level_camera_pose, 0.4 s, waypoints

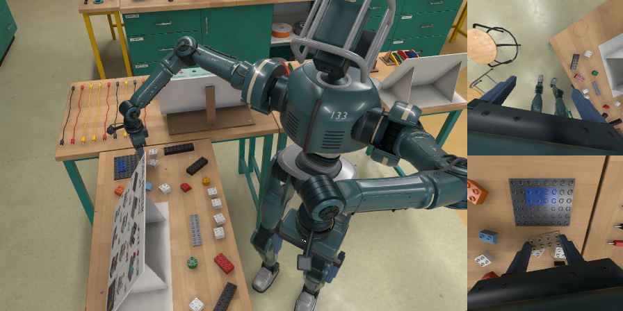R -365 982 1040, 1 100 0, -45 1 89, 57. L 153 673 384, 0 100 0, -84 0 55, 110. Base. Camera 1044, 1 69 72, 100 -1 0
R409745510501600500455501589057 L538668346500600500416500555110 B500500500

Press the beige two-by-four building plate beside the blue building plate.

R398752506500600500475500597047
